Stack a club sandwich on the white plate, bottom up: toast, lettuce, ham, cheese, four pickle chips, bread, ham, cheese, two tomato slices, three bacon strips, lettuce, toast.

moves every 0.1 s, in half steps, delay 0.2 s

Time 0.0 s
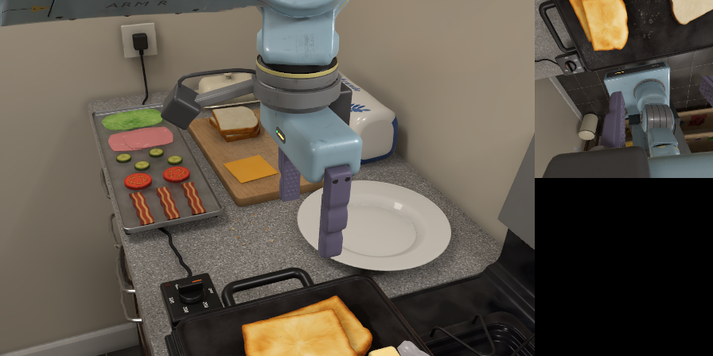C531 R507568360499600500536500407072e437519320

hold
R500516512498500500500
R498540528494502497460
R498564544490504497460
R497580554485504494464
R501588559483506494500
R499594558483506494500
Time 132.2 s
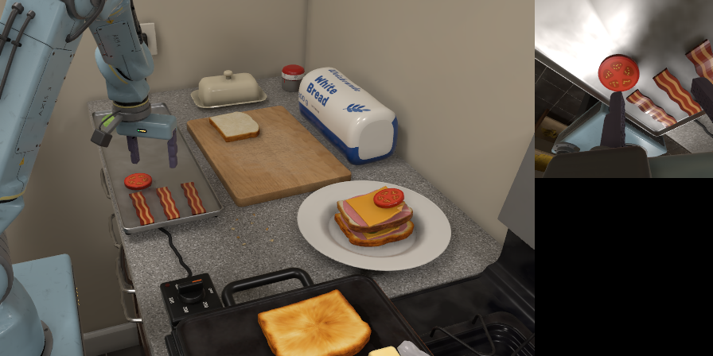C531 R435638493500600500598500481064e441533432

R485524504502502500500
hold
R500500500500500500500
R500500500
hold
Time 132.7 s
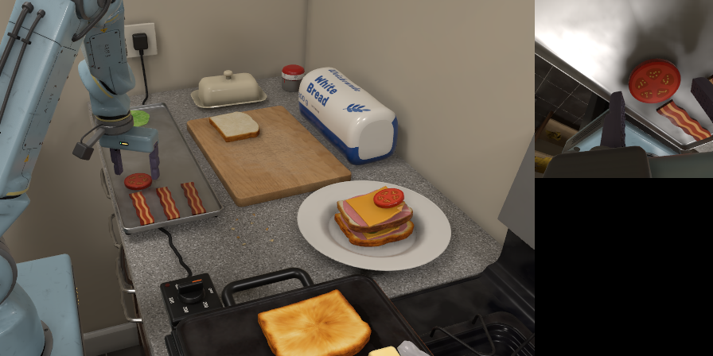C531 R430644494500600500598500479064e441535437

R500502500
R502512500
R502522498
R500522498
R500514500
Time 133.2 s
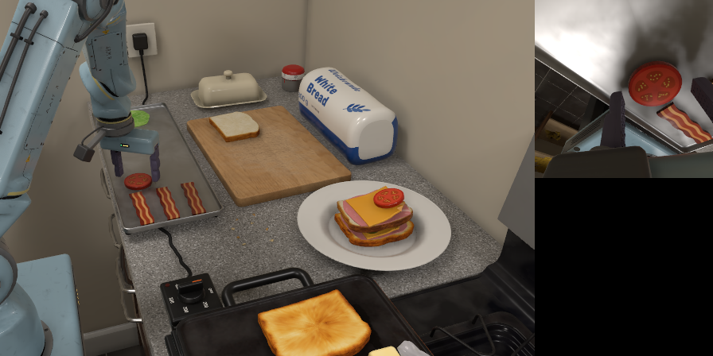C531 R430646494500600500598500480064e441536438

R506506499
R512502498
R510502497
hold
hold
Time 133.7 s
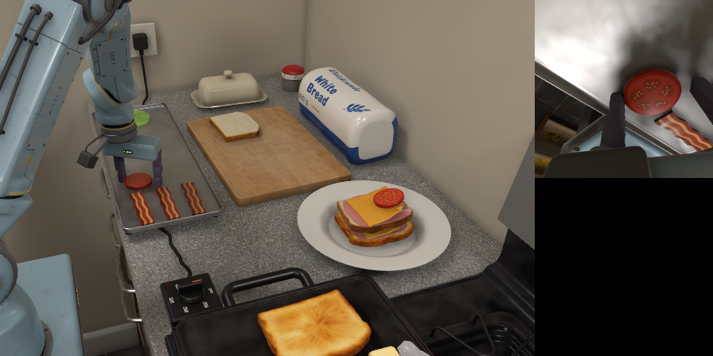C531 R432648493500600500598500480064e443537439

R500502500500500500485
hold
hold
hold
hold
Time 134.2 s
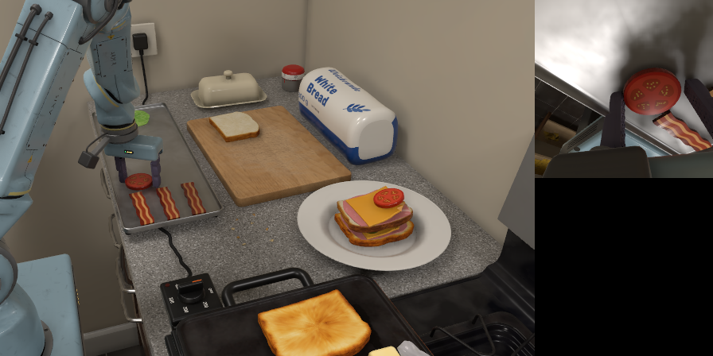C531 R432648493500600500598500480050e443537439

hold
R502494498
R504480499
R508468497
R515462496e500486468
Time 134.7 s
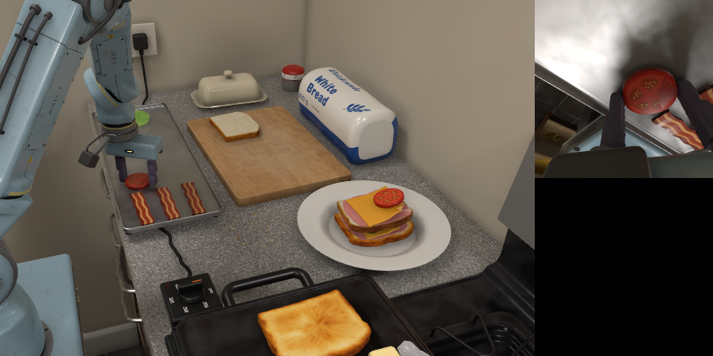C531 R432647493500600500598500480050e443537439

R515470496
R508486499
hold
R500500500
hold
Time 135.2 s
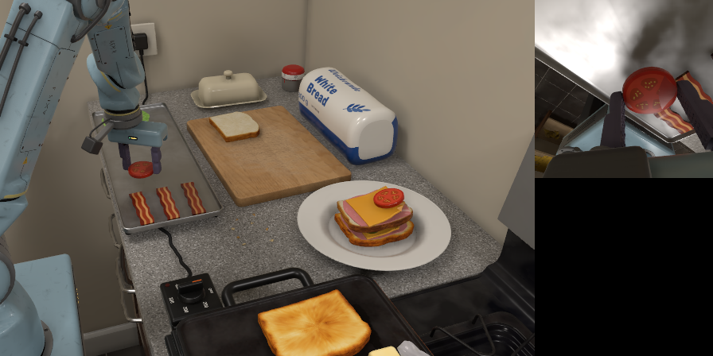C531 R435640492500600500598500480050e442534433

R515494496
R542482489500502500500
R571474481500504500500
R592474474500506500500
R603478471500508500500
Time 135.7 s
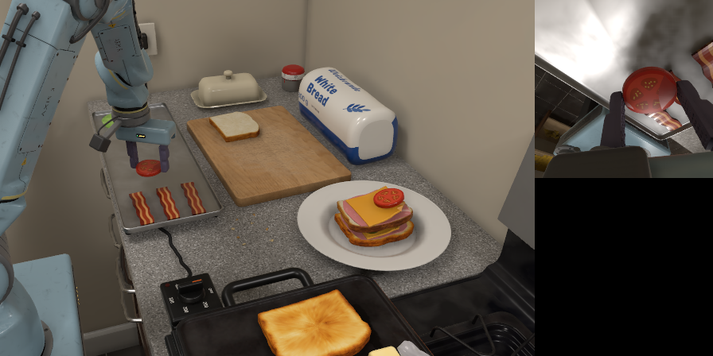C531 R443637490500600500598500478050e444533428

R607482471500510500500
R607486471500510500500
R609488470500508500500e538514469
R609490468500508498500e540518471
R607492469500508498500
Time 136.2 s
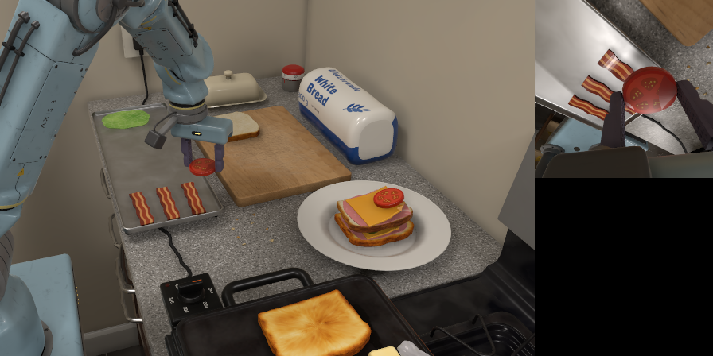C531 R468633483499600500596501471050e449534420

R607494471500510500500
R609496470500510500500
R609498470500508500500
R609500470500508500500
R607504471500510498500
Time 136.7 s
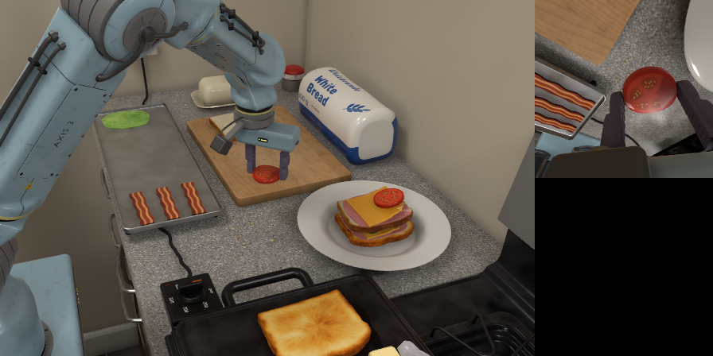C531 R501631474499600500593501463050e463541413

R609508470500510498500
R600512473500508500500
R594520474498506500500e551550496
R575526477498504500500
R550532484
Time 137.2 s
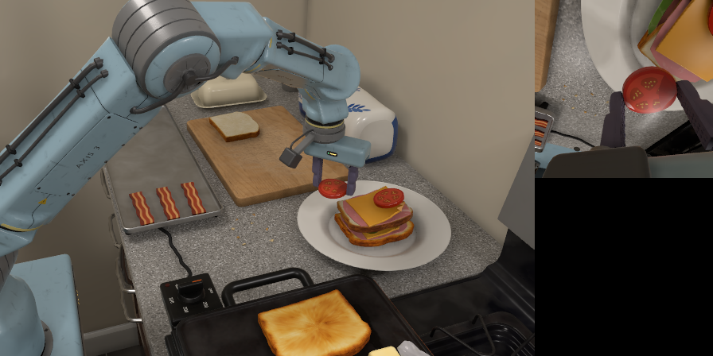C531 R526633467499600500590501456050e473550412

R527528493
R508520499
R498510504500500498509
R494504503
R496502503
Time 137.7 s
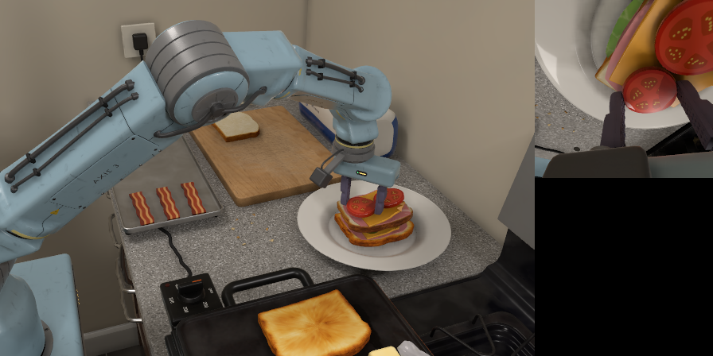C531 R535640464500600500590500455051e481558412

hold
hold
hold
hold
hold
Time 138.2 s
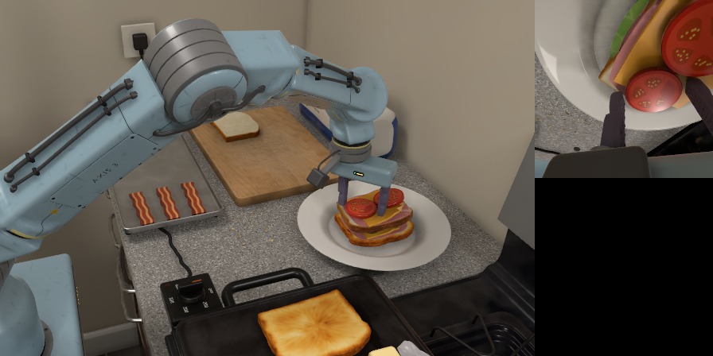C531 R535640464500600500589500455059e480558412

R500488500
R496474499
R482460500500498500500
R464454501500492500500
R435458502500482500500
